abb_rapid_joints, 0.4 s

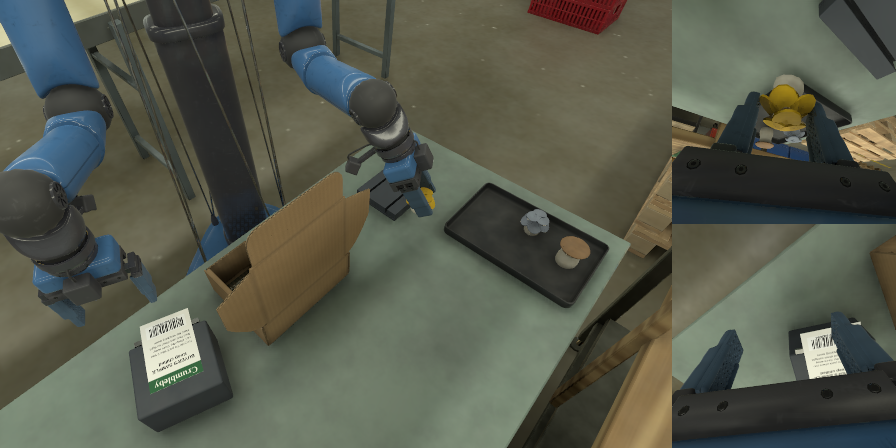R joints 3 13 99 0 -111 -3, 504 -236 941, 0 0 -100, 0 100 0, 94. L joints 2 -3 108 -23 -86 49, 483 320 920, 30 40 -86, -80 59 0, 50. Torso joints 765. Base. Camera 907 -26 1476, -60 23 -77, 38 93 -2
T_ROB_R: MoveAbsJ [2.7,12.6,98.8,0.0,-111.4,-2.8], vmax, fine, tool0;
T_ROB_R: g_MoveTo 94.0;
T_ROB_L: MoveAbsJ [2.4,-2.6,107.9,-23.1,-85.6,49.0], vmax, fine, tool0;
T_ROB_L: g_MoveTo 49.9;
Set_torso [765.2];
Set_base [0.0,0.0,0.0];

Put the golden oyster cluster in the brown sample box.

T_ROB_R: MoveAbsJ [2.7,12.6,98.7,0.0,-111.4,-2.7], vmax, fine, tool0;
T_ROB_L: MoveAbsJ [-15.1,-9.5,116.0,-29.7,-89.9,56.2], vmax, fine, tool0;
T_ROB_L: g_MoveTo 48.3;
Set_base [-0.1,0.0,0.0];
